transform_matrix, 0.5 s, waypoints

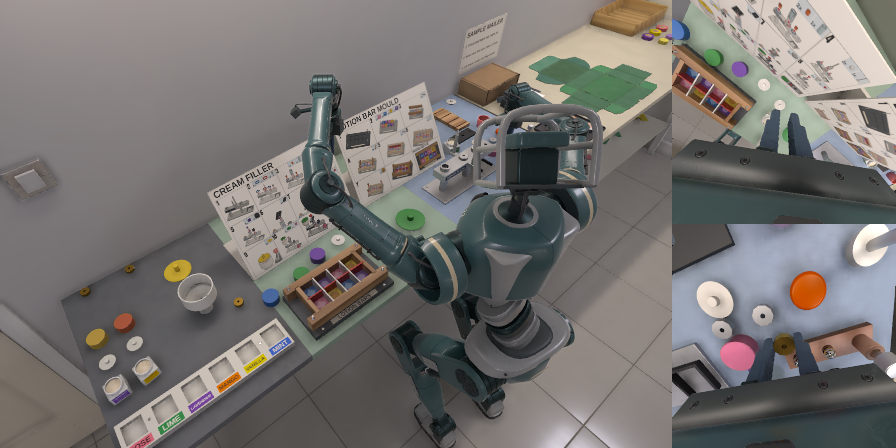R 532 -548 33, 0 0 -100, 6 -100 0, 28. L 501 250 309, -1 0 -100, 65 -76 0, 13. Base. Camera -384 663 1056, 61 -29 -73, -47 -88 -5
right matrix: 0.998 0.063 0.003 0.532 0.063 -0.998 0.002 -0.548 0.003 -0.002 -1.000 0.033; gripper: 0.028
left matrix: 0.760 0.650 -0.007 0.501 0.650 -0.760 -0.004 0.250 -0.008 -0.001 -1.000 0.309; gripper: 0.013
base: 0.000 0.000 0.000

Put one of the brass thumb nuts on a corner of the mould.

right matrix: 0.998 0.064 0.003 0.466 0.064 -0.998 0.002 -0.559 0.003 -0.002 -1.000 0.171; gripper: 0.019
